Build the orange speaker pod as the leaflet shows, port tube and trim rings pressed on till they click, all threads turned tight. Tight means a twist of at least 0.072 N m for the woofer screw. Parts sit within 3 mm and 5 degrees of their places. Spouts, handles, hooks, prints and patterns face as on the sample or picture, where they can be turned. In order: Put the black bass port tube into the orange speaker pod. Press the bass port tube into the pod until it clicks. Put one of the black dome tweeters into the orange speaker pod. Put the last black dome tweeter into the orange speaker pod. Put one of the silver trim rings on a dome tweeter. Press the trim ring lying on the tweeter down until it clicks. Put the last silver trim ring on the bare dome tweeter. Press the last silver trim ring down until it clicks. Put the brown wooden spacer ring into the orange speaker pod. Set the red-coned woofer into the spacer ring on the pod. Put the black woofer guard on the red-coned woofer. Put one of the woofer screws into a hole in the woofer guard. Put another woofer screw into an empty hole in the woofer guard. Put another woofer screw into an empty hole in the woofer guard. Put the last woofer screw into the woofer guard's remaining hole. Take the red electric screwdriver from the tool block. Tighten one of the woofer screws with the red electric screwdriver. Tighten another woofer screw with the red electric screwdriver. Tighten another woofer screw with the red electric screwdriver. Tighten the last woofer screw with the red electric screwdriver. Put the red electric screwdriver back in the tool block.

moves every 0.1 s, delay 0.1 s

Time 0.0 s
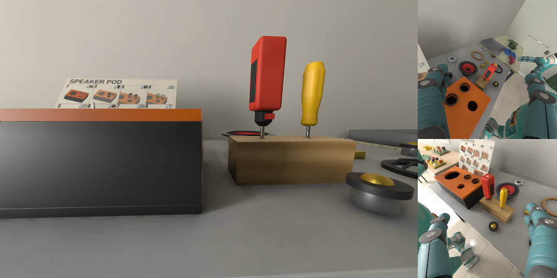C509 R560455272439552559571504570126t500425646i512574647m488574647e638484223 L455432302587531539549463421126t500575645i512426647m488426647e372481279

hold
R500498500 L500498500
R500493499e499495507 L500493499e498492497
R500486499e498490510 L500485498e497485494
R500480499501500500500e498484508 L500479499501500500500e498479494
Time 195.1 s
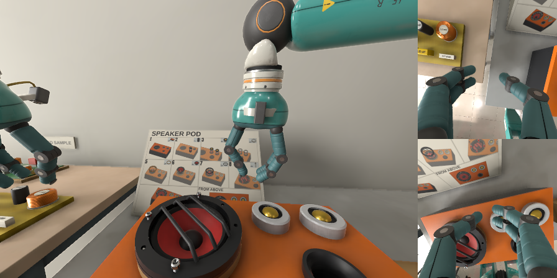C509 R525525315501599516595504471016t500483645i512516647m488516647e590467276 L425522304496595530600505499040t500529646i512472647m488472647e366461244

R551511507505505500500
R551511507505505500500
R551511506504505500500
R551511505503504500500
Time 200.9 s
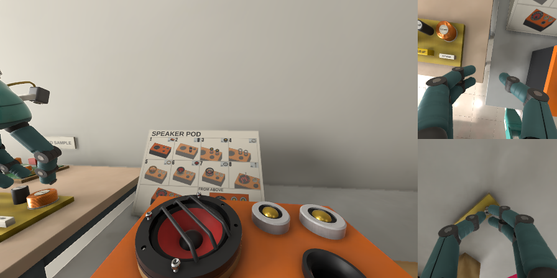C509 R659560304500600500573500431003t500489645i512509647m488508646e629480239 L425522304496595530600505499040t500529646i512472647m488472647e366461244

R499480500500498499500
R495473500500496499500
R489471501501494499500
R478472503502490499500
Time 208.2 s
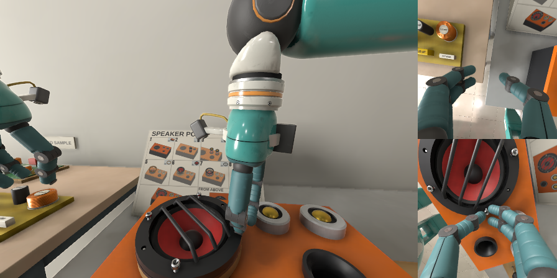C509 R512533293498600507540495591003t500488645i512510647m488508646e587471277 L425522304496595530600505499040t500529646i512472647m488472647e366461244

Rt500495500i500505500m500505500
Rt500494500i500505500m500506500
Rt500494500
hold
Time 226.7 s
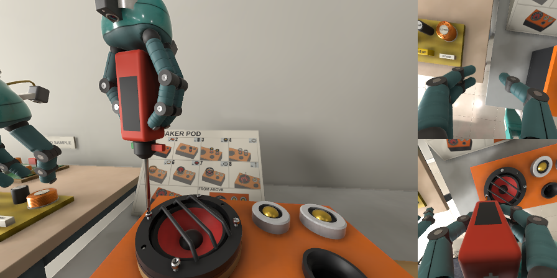C509 R478499298501600499596498472035t500474645i512527646m488527647e549451280 L425522304496595530600505499040t500529646i512472647m488472647e366460244

R500509500
R500510500
hold
R500510501
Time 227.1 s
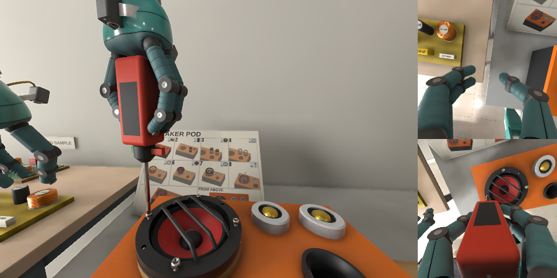C508 R478500298501600499596499472035t500474645i512526646m488526646e549452280 L425522304496595530600505499040t500529646i512472647m488472647e366461245

hold
Ri500474492
hold
R500509500
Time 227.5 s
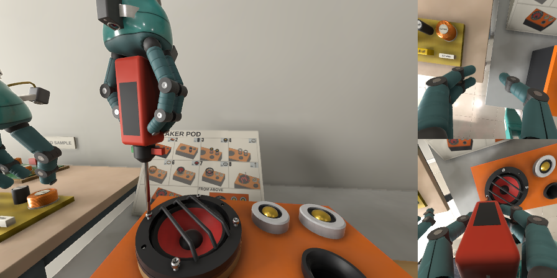C508 R478500298501600499596499472035t500474645i512526646m488526646e549452280 L425522304496595530600505499040t500529646i512472647m488472647e366461245

hold
hold
hold
hold
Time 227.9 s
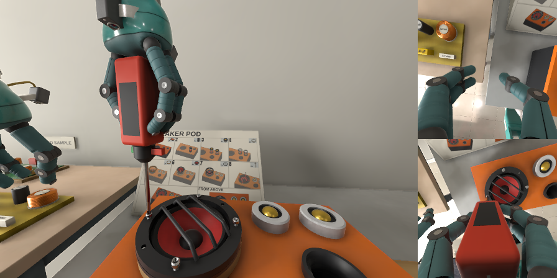C509 R478500298501600499596499472035t500474645i512526646m488526646e549452280 L425522304496595530600505499040t500529646i512472647m488472647e366461245

hold
R501509500
hold
hold
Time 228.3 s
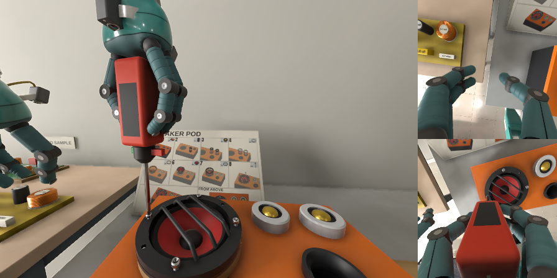C509 R478501298501600499596499472035t500474645i512526646m488526646e549452280 L425522304496595530600505499040t500529646i512472647m488472647e366461245

R500509501
hold
R500510501
hold
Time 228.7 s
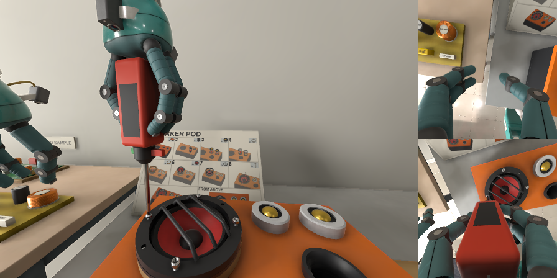C509 R478501298501600499596499472035t500474645i512527646m488526646e549452280 L425522304496595530600505499040t500529646i512472647m488472647e366461245

hold
hold
hold
hold
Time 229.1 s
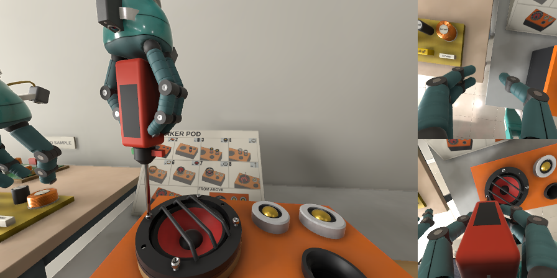C508 R478501298501600499596499472035t500474645i512527646m488526646e549452280 L425522304496595530600505499040t500529646i512472647m488472647e366461245

R500510500
hold
hold
hold
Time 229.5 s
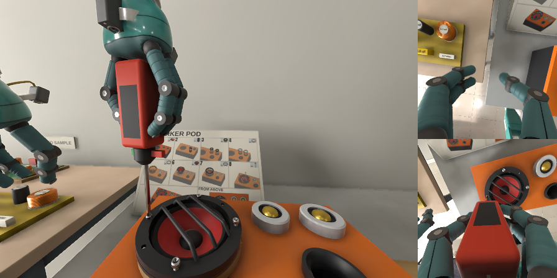C508 R478501298501600499596499472035t500474645i512527646m488526646e549452280 L425522304496595530600505499040t500529646i512472647m488472647e366461245

hold
hold
R501510500
hold
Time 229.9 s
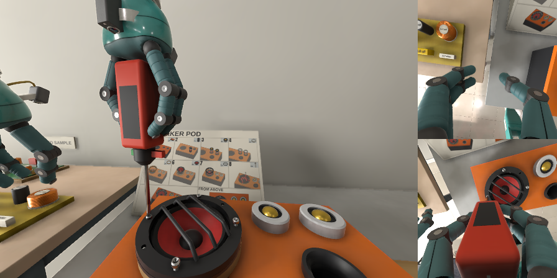C509 R478501298501600499596499473035t500474645i512526646m488527646e549452280 L425522304496595530600505499040t500529646i512472647m488472647e366461245

hold
hold
hold
hold
